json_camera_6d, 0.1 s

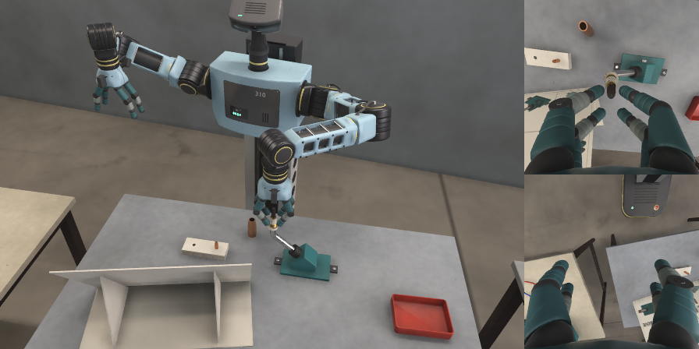R -433 -203 1259, -1 77 64, 94 23 -27, 112, tips 19 -66 131, 19 66 131, -19 66 131, -19 -66 131. L 30 109 1079, -1 77 64, 100 5 -4, 18, tips 18 17 131, 19 -17 131, -19 -16 131, -19 16 131. Base. Camera 972, 1 -77 -63
{"right": {"position": [-0.433, -0.203, 1.259], "rotation": [0.353, -0.591, 0.725, 0.936, 0.232, -0.266], "gripper": 0.112, "thumb": [0.019, -0.066, 0.131], "index": [0.019, 0.066, 0.131], "middle": [-0.019, 0.066, 0.131], "ring": [-0.019, -0.066, 0.131]}, "left": {"position": [0.030, 0.109, 1.079], "rotation": [0.061, -0.634, 0.771, 0.998, 0.047, -0.041], "gripper": 0.018, "thumb": [0.018, 0.017, 0.131], "index": [0.019, -0.017, 0.131], "middle": [-0.019, -0.016, 0.131], "ring": [-0.019, 0.016, 0.131]}, "base": [0.000, 0.000, 0.000]}

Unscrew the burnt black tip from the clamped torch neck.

{"right": {"position": [-0.433, -0.203, 1.259], "rotation": [0.353, -0.592, 0.725, 0.936, 0.231, -0.267], "gripper": 0.112, "thumb": [0.019, -0.066, 0.131], "index": [0.019, 0.066, 0.131], "middle": [-0.019, 0.066, 0.131], "ring": [-0.019, -0.066, 0.131]}, "left": {"position": [0.020, 0.106, 1.082], "rotation": [0.588, -0.505, 0.632, 0.809, 0.380, -0.448], "gripper": 0.018, "thumb": [0.018, 0.017, 0.132], "index": [0.019, -0.017, 0.131], "middle": [-0.019, -0.016, 0.131], "ring": [-0.019, 0.016, 0.131]}, "base": [0.000, 0.000, 0.000]}
